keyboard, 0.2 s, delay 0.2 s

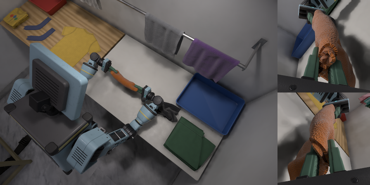R -73 1117 458, -79 17 59, 14 -89 44, 16. L -237 1117 586, 78 18 -59, -39 89 -24, 15. Base. Camera 1267, -4 94 35, 100 5 0

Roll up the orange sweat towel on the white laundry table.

R> d1 f3 w1 x5 L> d1 f4 w1 k1 x4
